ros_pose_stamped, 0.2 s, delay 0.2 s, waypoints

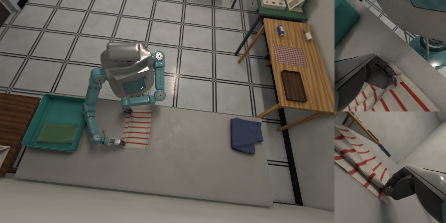R 526 -276 829, 24 34 -91, 44 79 42, 0, tips 17 42 123, 22 55 125, 5 53 124. L 272 -115 832, 25 43 -87, 43 76 49, 0, tips 16 -41 124, 22 -54 125, 5 -53 124. Base. Camera 885 -111 2195, -33 21 -92, 41 91 6
right_pose: {position: {x: 0.5259, y: -0.2760, z: 0.8288}, orientation: {x: 0.249, y: 0.944, z: 0.202, w: 0.074}}
right_gripper: {position: 0.0000}
right_thumb: {thumb_x: 0.0168, thumb_y: 0.0422, thumb_z: 0.1231}
right_index: {index_x: 0.0220, index_y: 0.0549, index_z: 0.1250}
right_middle: {middle_x: 0.0046, middle_y: 0.0527, middle_z: 0.1240}
left_pose: {position: {x: 0.2722, y: -0.1149, z: 0.8321}, orientation: {x: 0.246, y: 0.935, z: 0.247, w: 0.066}}
left_gripper: {position: 0.0000}
left_thumb: {thumb_x: 0.0156, thumb_y: -0.0408, thumb_z: 0.1235}
left_index: {index_x: 0.0223, index_y: -0.0544, index_z: 0.1250}
left_middle: {middle_x: 0.0046, middle_y: -0.0528, middle_z: 0.1242}
base: {forward: 0.0000, left: 0.0000, turn_left: 0.000}

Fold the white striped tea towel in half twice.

right_pose: {position: {x: 0.5267, y: -0.2771, z: 0.8297}, orientation: {x: 0.249, y: 0.946, z: 0.196, w: 0.073}}
right_thumb: {thumb_x: 0.0167, thumb_y: 0.0557, thumb_z: 0.1178}
right_index: {index_x: 0.0205, index_y: 0.0447, index_z: 0.1205}
right_middle: {middle_x: 0.0049, middle_y: 0.0489, middle_z: 0.1221}
left_pose: {position: {x: 0.2712, y: -0.1144, z: 0.8341}, orientation: {x: 0.247, y: 0.936, z: 0.242, w: 0.065}}
left_thumb: {thumb_x: 0.0167, thumb_y: -0.0565, thumb_z: 0.1174}
left_index: {index_x: 0.0206, index_y: -0.0428, index_z: 0.1201}
left_middle: {middle_x: 0.0040, middle_y: -0.0496, middle_z: 0.1229}
